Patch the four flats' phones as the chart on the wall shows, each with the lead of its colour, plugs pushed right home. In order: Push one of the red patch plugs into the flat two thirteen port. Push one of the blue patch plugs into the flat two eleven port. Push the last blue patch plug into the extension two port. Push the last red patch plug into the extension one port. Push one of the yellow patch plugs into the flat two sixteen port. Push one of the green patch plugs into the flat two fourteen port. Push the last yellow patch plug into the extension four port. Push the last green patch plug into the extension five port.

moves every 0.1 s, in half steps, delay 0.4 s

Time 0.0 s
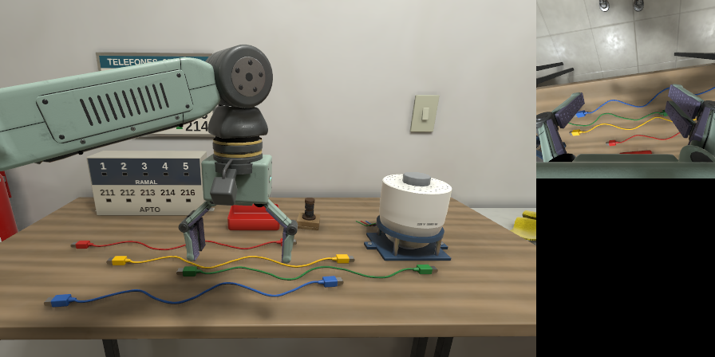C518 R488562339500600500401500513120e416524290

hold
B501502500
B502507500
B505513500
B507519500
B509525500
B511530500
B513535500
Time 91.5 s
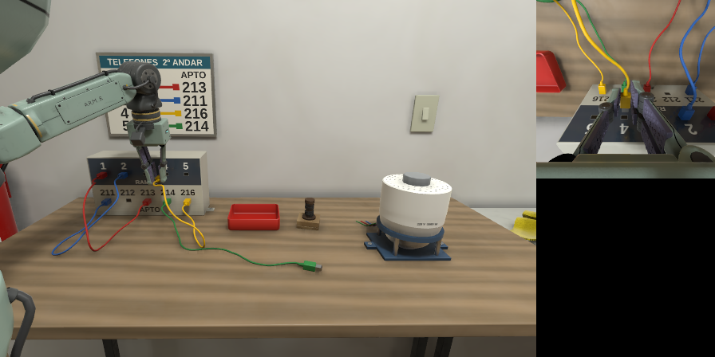C518 R426558430499599517400500498016e386531345

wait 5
R501500512
R500500520
R502502519
R501500514
R500500513
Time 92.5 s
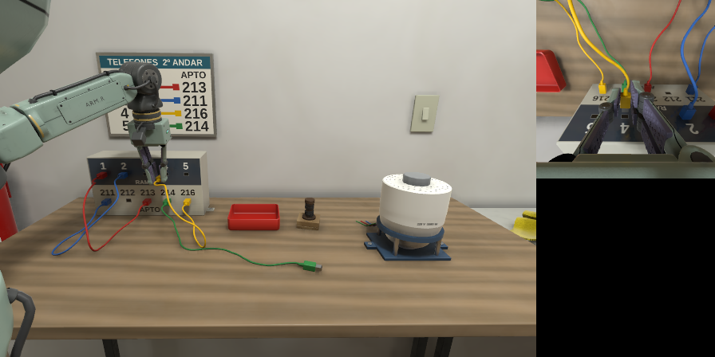C518 R426558431500599517400500498016e387531346

R500500513
R501502514
R500502517
R499502518503500500500
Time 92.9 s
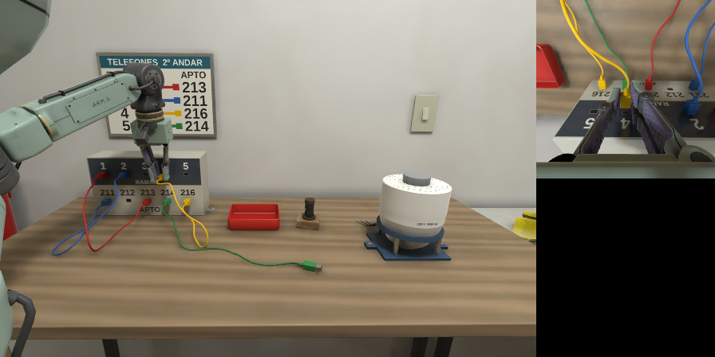C518 R426558434500599517400500498016e390531348

R500502523
R500502523
R500502520506498501500
hold
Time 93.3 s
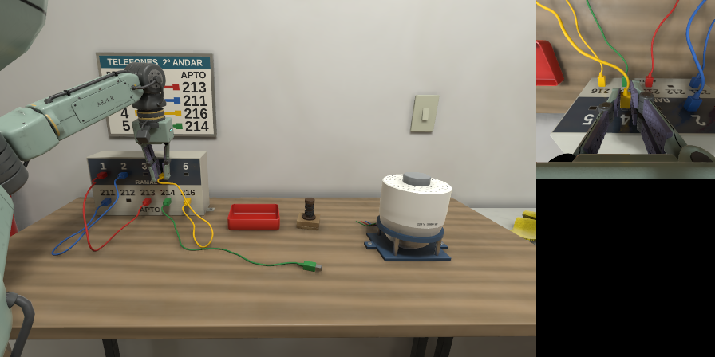C518 R426558436499599516400500498016e392531350

R499502518507500500500
hold
hold
R501502512e494496495
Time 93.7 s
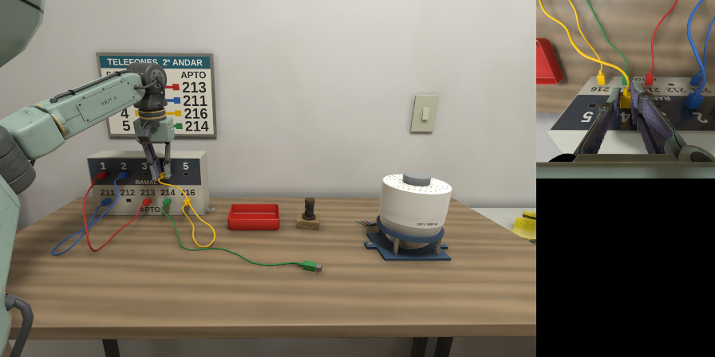C518 R426558438499599515400499498016e394531351

R501502504506500501500e491494492
R500502500e491498494
R499500498502500499500e494500495
hold
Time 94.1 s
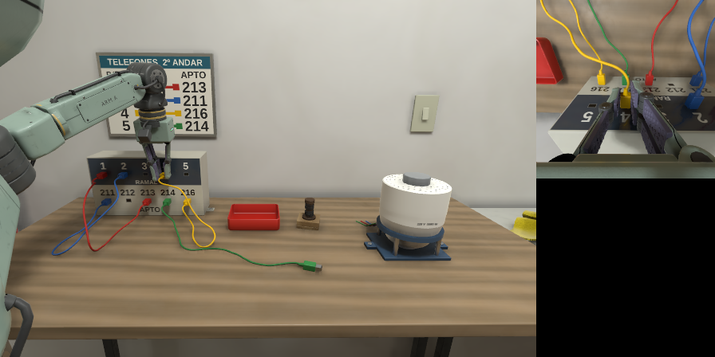C518 R426558438499599515400500498016e394531351

hold
hold
R499500498500500500512
hold
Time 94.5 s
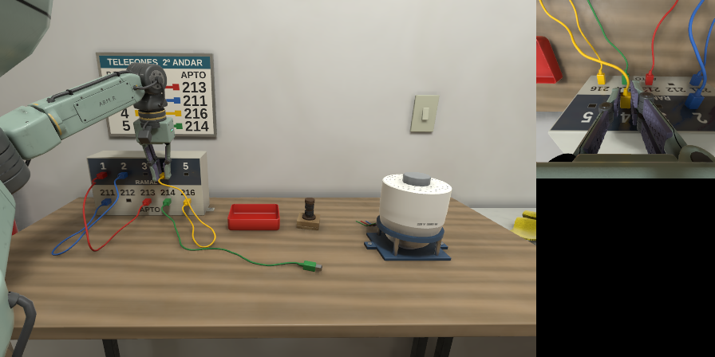C518 R426558438499599517400500498016e393530350

hold
hold
hold
hold
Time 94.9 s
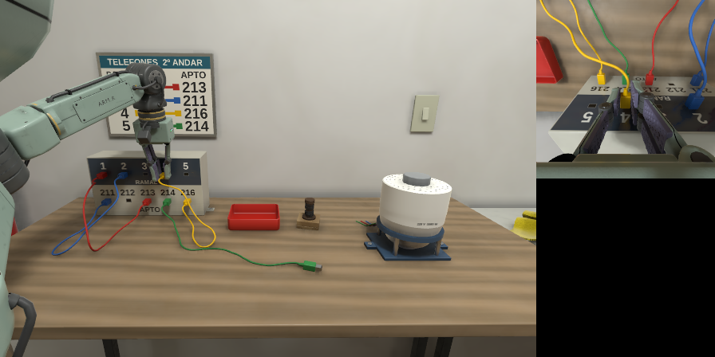C518 R426558437499599517400500498018e392530350

R507488492
R516466478
R534460462500508500506
R558476451500522500500e492486489
R572492449500532500500e491494492
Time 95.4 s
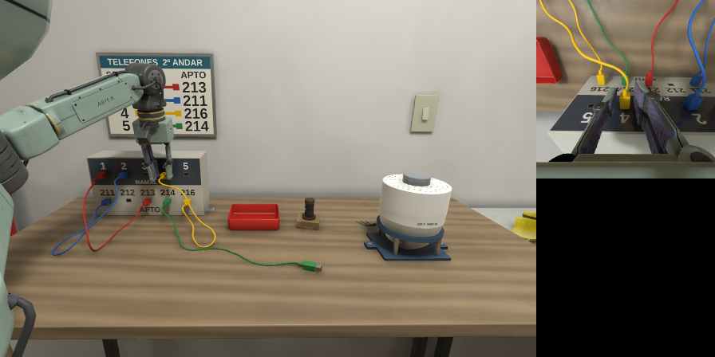C518 R426558437499599517400500498028e392530349

R574502449498536501500e496502498
R571506454497538500500e500508503
R566508461499538498500
R562508463499538498500
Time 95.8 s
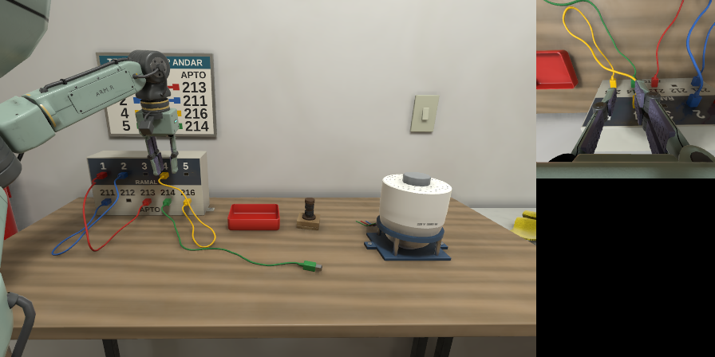C518 R433552430501598518400500505032e391527347

R560508463499538498500
R558508464499538498500
R556510465500538500500e510506510
R553512468500536500500e514504512
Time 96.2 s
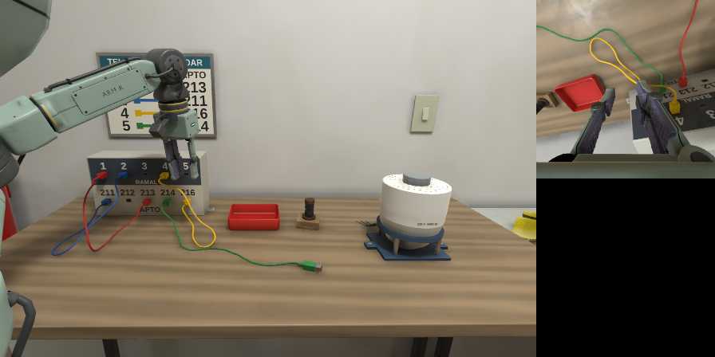C518 R449553420505598517406499533034e390528348

R554514469499536498500e512514513
R554516469499538498500e518514517
R553516470500538500500e518514517
R553518470500538500500e522516519
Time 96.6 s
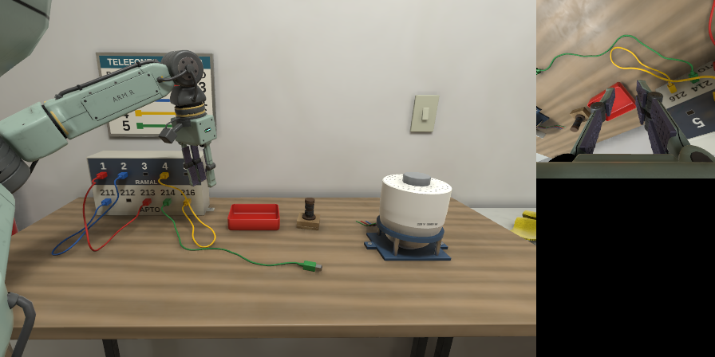C518 R462555412510598514419499559034e392531350

R553518470500538500500e520516517
R553518470500538500500e523516518
R553518470499536498500e526514518
R554520469499536498500e529514518
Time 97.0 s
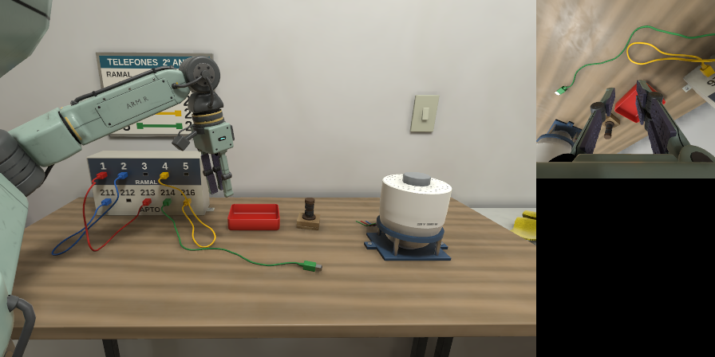C518 R473558405513599511439499579034e396534353

R556520468500538500500e532514519
R558520467500538500500e534514519
R560520467500538500500e537516520
R562522466499538498500e543514520
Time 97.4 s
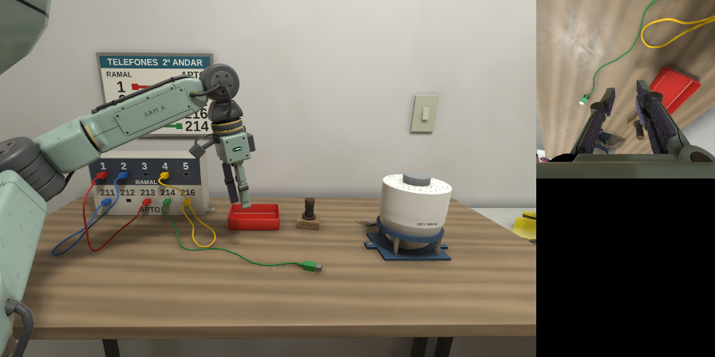C518 R485562398516599507464500593034e401537357

R564522465499536498500
R565524464500534500500
R565530464500534500500
R556536468500528500500
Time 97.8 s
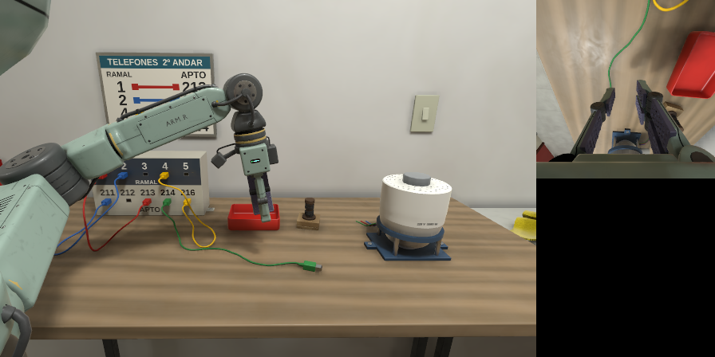C518 R498566391517599502492499600034e409540361

R537538480500518500500e526516508
R522534489499512498500e511514504
R509522496
R502514499
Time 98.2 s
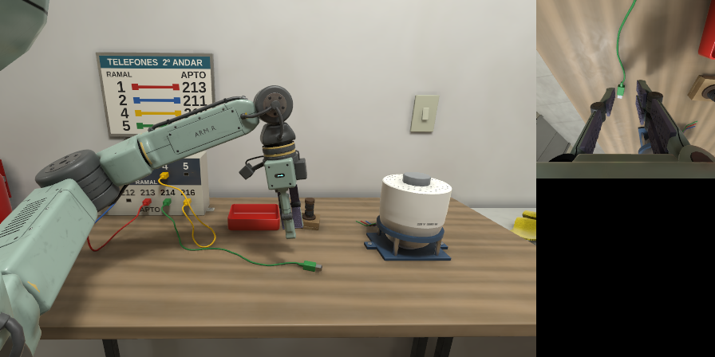C518 R512572383517599497519500598034e420544365

R500508500
R500504500
hold
hold
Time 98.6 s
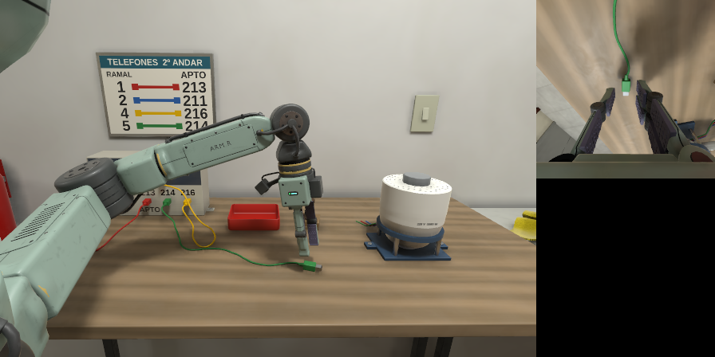C518 R518579379517598495529500596034e423547367

hold
R497516502500502500494
R494532505500504500500
R495538504500504500500
R497532502
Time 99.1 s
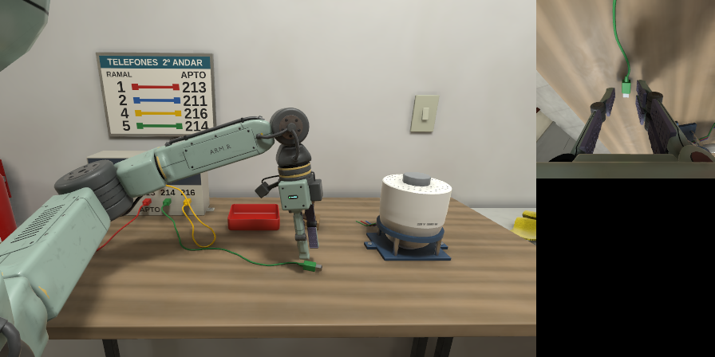C518 R518580379517598495529500596034e423548367

R498522501
R500512500
R500506500
hold
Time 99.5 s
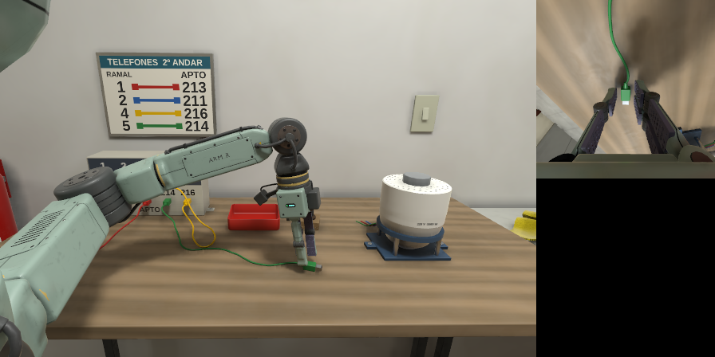C518 R517586380517598494531500595028e422551367

R500502500500500500472
hold
hold
hold
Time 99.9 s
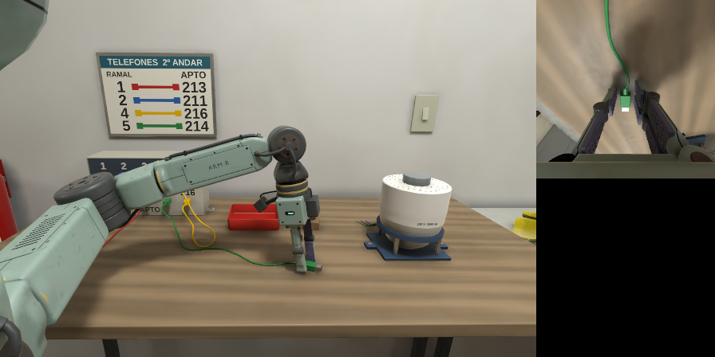C518 R517589380517598495531500595028e421553367

hold
hold
R500502500
hold
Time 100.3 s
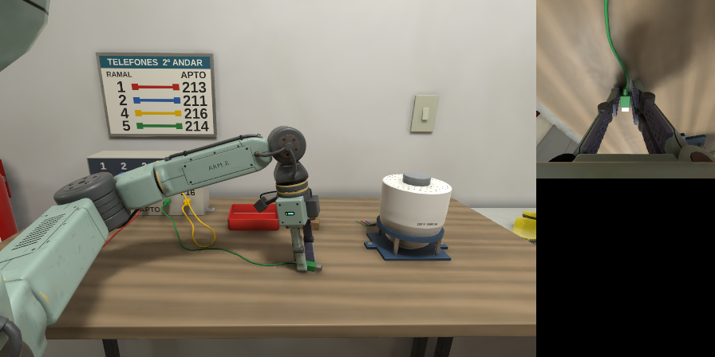C518 R517589380517598495531500595017e421553367

hold
hold
R500472500500498500500e504478499
R497442500500492500500e502458496
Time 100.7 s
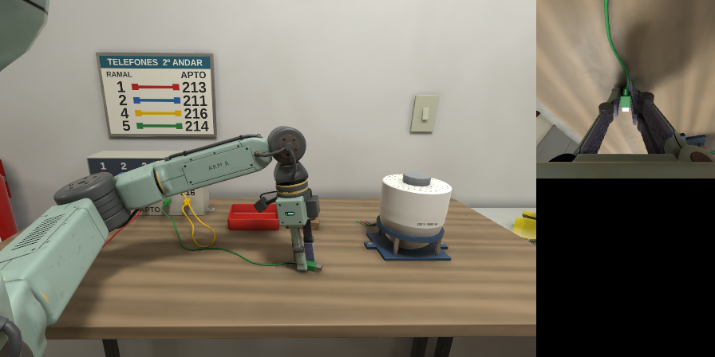C518 R517589380517598495531500595016e421553367

R491420502500478500500
R483418508500468500500
R470430517500464500500
R457448522500464500500
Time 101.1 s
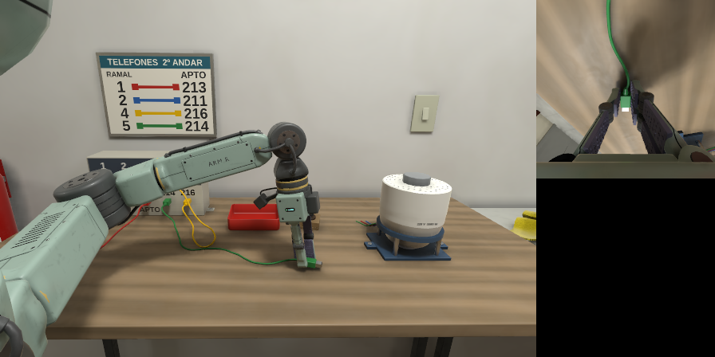C518 R517585380517598495530500595016e421552367

R449462528500462500500e464472485
R446472528500462500500e460476483
R444478529500462500500e460484483
R444482529498462501500e461486482
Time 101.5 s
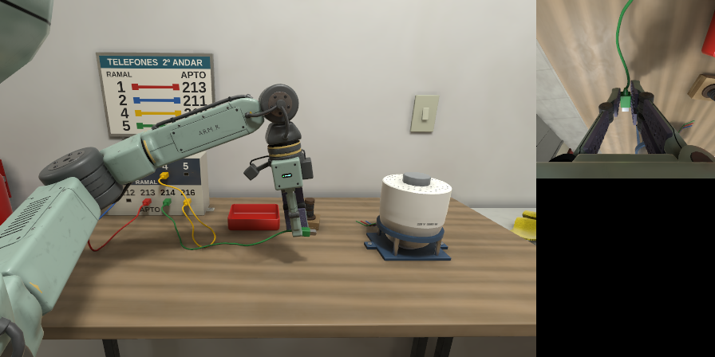C518 R512569383518598499506500600016e420542365

R447482530498464501500e467484482
R450482527501464502500e470484483
R450484527501462502500e471482482
R450484527500464500500
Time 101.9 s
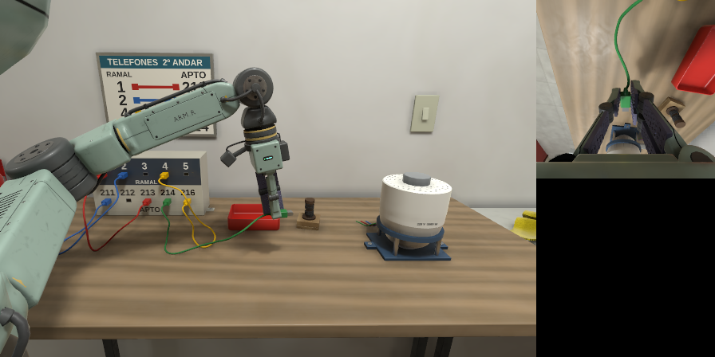C518 R500563389517598504477500597016e411537361

R450484527500464500500
R449486528500462500500
R450490527501464502500
R448490527501464502500
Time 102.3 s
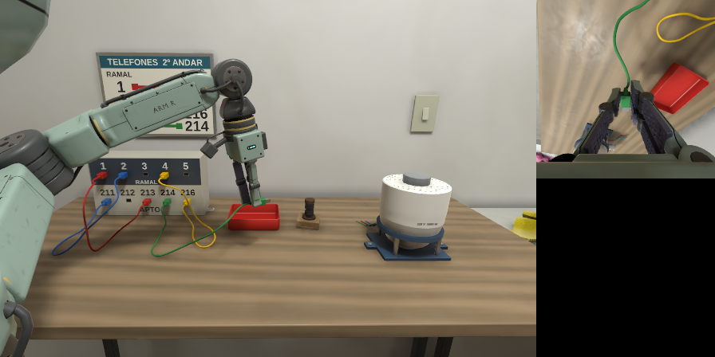C518 R489559395515598509451500587016e404534357

R448492527500462500500e478484481
R449494528500462500500e478486481
R447496530500464500500e481492484
R446498531501464502500e484492485
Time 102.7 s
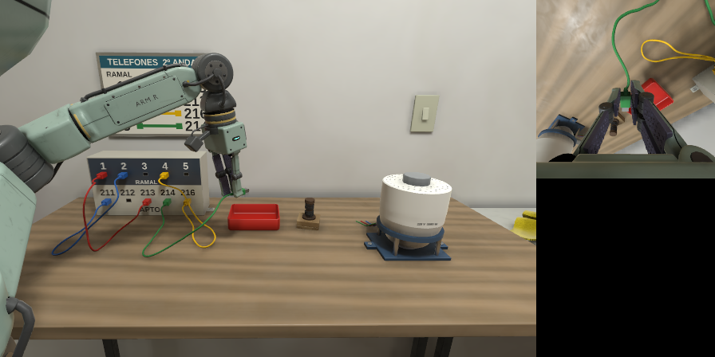C518 R478556401512598513429500570016e398532354

R441498532501462502500e484492485
R443498530500464500500e485492486
R440498533500464500500e485494486
R435500536501462502500e489494488
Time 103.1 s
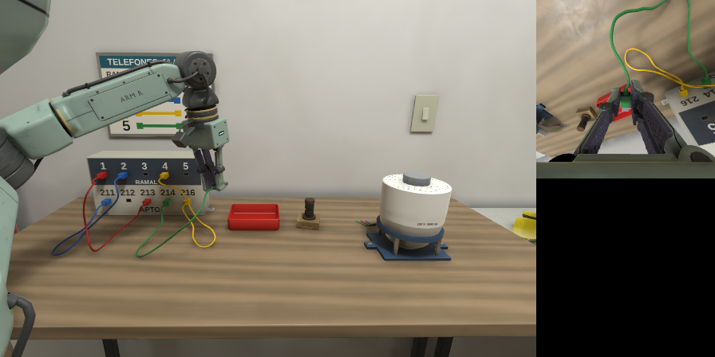C518 R466555408508598515412500547016e393529350

R434500542501464502500e494494492
R436502545500466500500e499498498
R453512548500476500500e506504508
R473518548501486502500e515504514
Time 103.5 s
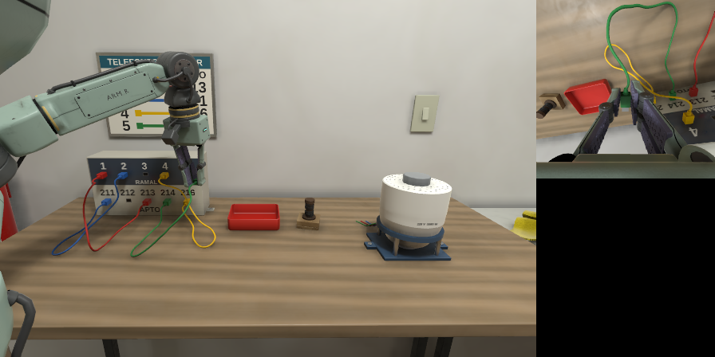C518 R453555415503598517402500521016e390528347

R492516539
R499510528
R499504516
R502502509
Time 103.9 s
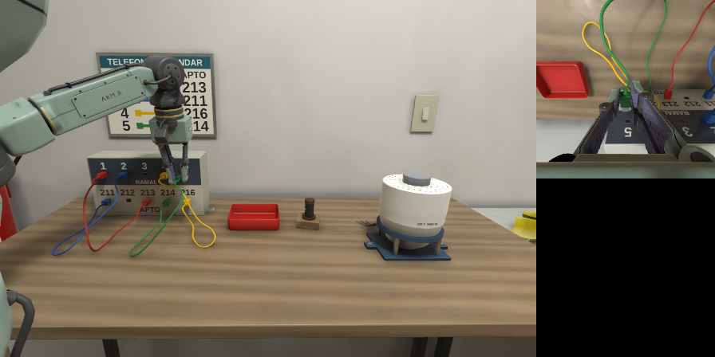C518 R441556425500599517400500499016e390528347

hold
R501500502
hold
hold
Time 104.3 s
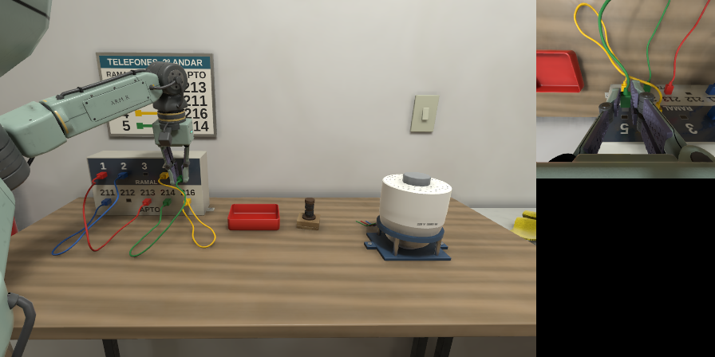C518 R440558431499598517400499498016e393529350

hold
R500500510499500498500
R500500520
R500500520
R499500516
R498500511
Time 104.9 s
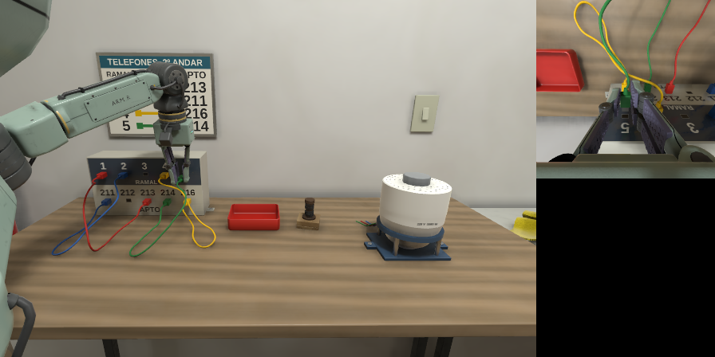C518 R440558431499598518400499498016e394529350

R500500513
R501500514
R500502517
R499502518504500499500
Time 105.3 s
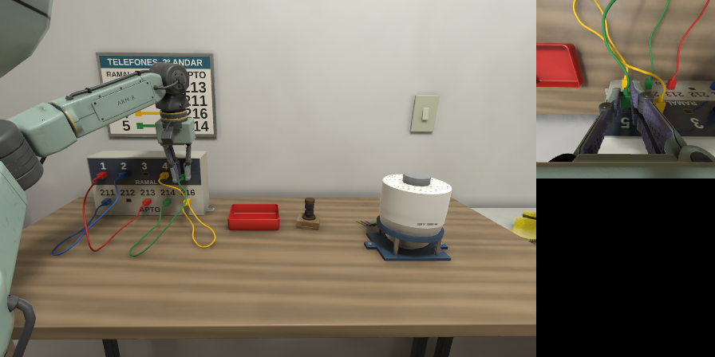C518 R440558435499599517400500498016e397529352

R498502521
R500502523
R500502520506500501500
hold
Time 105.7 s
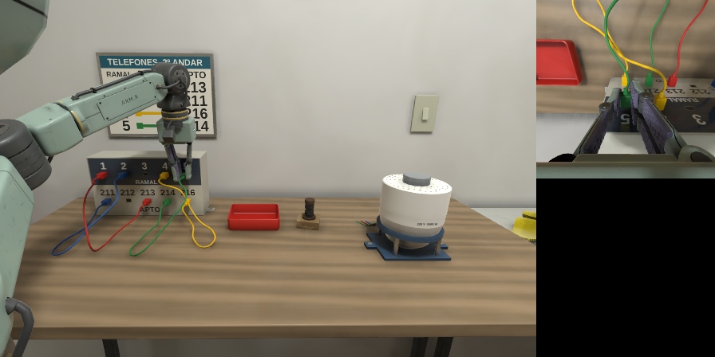C518 R440558437499599516400500498016e399529353

hold
R498502511
R498502504504500499500
R500502500
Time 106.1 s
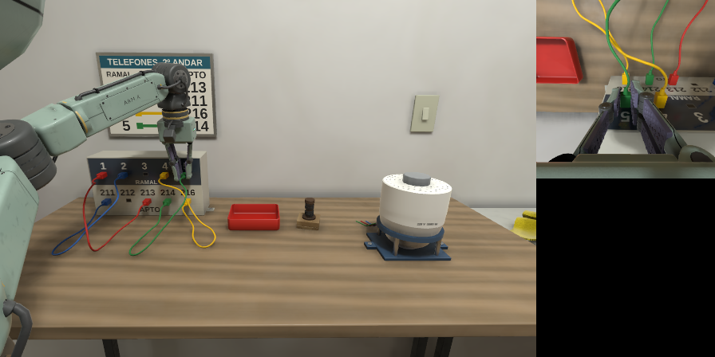C518 R440558438500599516400500498016e401530354

R500500497
hold
hold
R499500498498500501512
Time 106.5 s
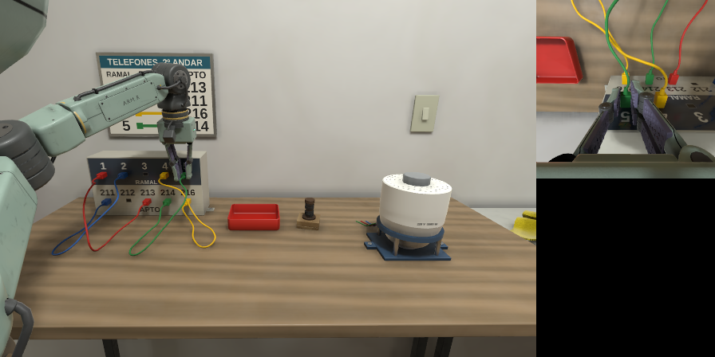C518 R440558438500599517400500498016e400530354

hold
R499500498500500500500
hold
hold
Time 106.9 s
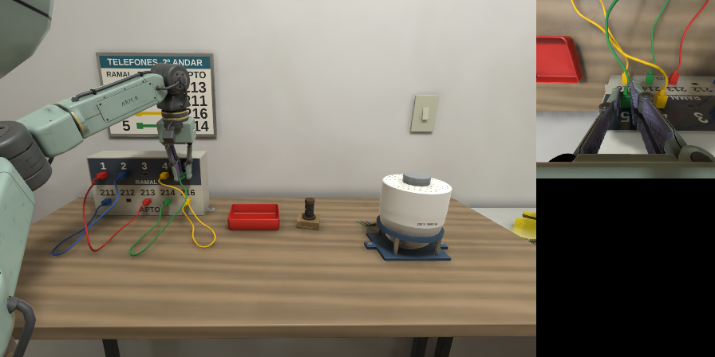C518 R440558438500598518400500498016e399530353

hold
R500486493e498486494
R496460481e496474488
R481444462500500500540e480474477
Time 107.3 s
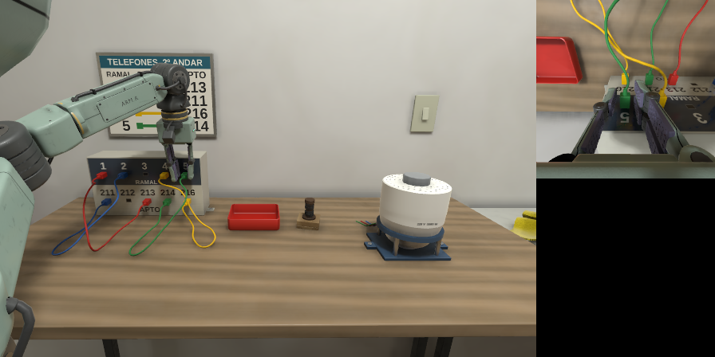C518 R440558438500598518400500498028e399530353

R463446440500500500540e456478461
R449458428500500500540e439480446
R442470423499500498540e433488440
R443478425497500500540e436494438
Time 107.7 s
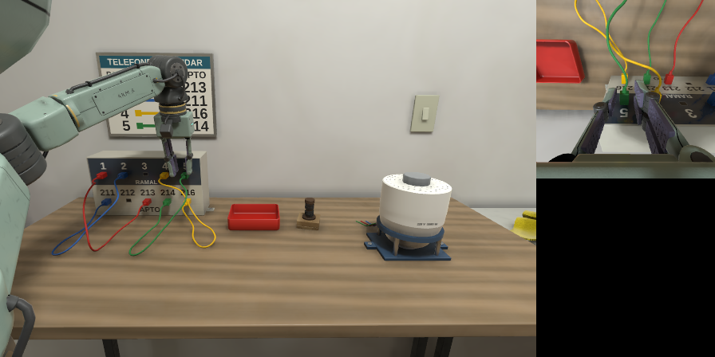C518 R439553435500598518400500498028e398527352

R446484431497500500540
R456486441498500501540
R465490454497500500540
R475494466497500500540
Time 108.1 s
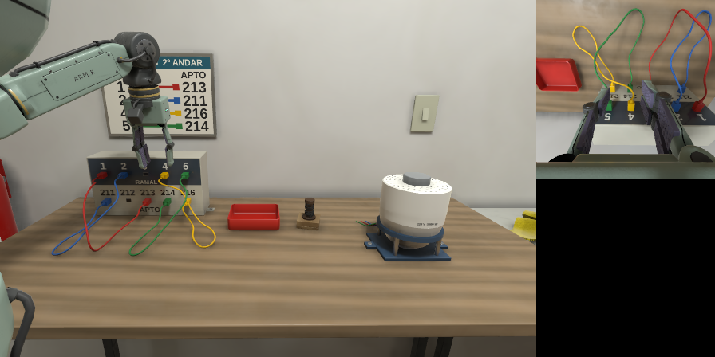C518 R428544419500598518400500498054e386523341

R483496480500500500535
R489498488500500500500
R495498494
hold
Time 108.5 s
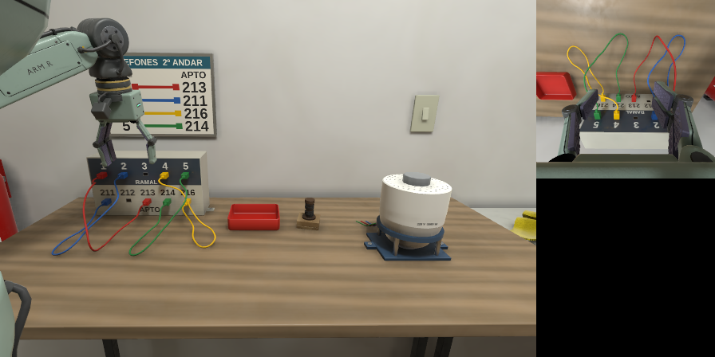C518 R419541408500598518400500498090e376523331

hold
hold
hold
hold
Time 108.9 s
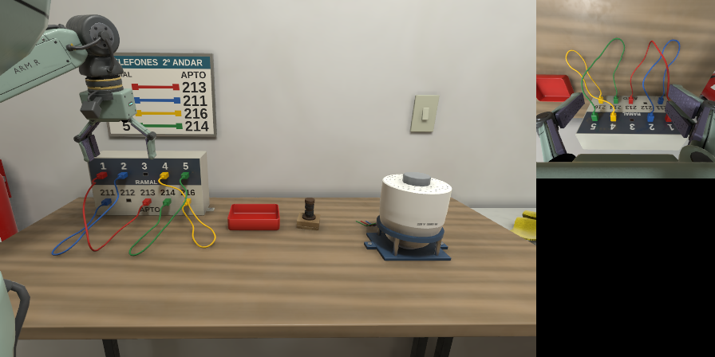C518 R417541405500598518400500498120e373524328

hold
hold
hold
hold
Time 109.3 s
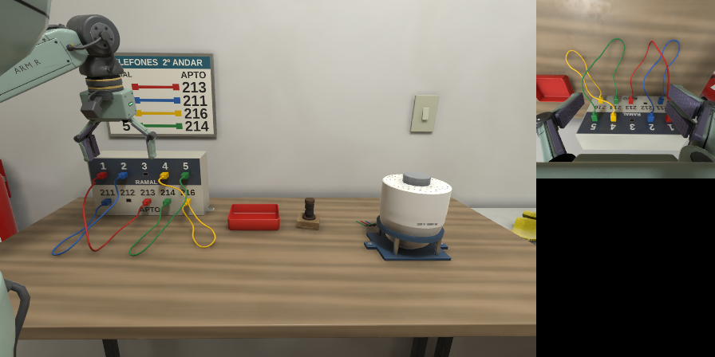C518 R417541405500598518400500498120e373524328

hold
hold
hold
hold
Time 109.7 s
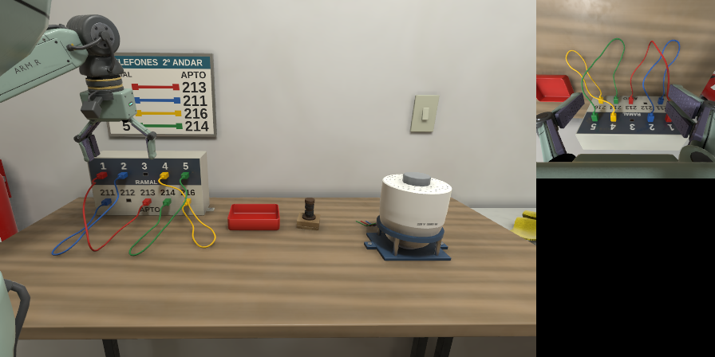C518 R417541405500598518400500498120e373523328

done
